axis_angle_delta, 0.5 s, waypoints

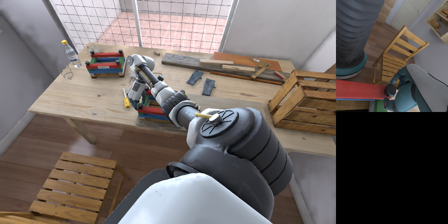R 478 -355 159, 0 0 -100, -11 99 0, 23, tips 15 20 124, 16 74 125, 6 43 74, -10 40 66, -21 39 60. Base. Head -51 54. Camera 38 -62 793, 37 -45 -81, -77 -64 0

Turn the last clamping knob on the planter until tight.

position: 0.0 0.0 -0.1; rotation: -0.01 -0.01 -1.00 24.0; gripper: 0.0; thumb: 0.2 2.6 -0.6; index: 0.3 -2.6 -0.7; middle: 0.0 0.0 -0.3; ring: 0.0 -0.1 -0.3; little: 0.1 0.0 -0.2
base: 0.0 0.0 0.0
